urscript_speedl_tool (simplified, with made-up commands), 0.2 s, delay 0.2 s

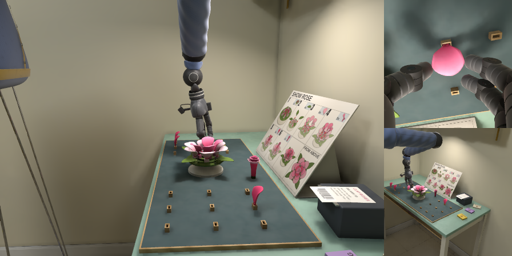R 51 301 1044, 19 98 4, 19 -7 98, 41, tips 0 -33 176, 15 31 179, -15 30 178. Base. Camera 1174, 0 23 97, 100 2 0

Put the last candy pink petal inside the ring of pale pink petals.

speedl(in_tool([-0.005, -0.002, -0.002, 0.00, 0.00, 0.00]), a=5)
rq_move(217)
set_thumb([0.000, 0.026, -0.009])
set_index([0.000, -0.021, -0.008])
set_middle([0.000, -0.020, -0.008])
set_base([0.000, 0.000, 0.00])
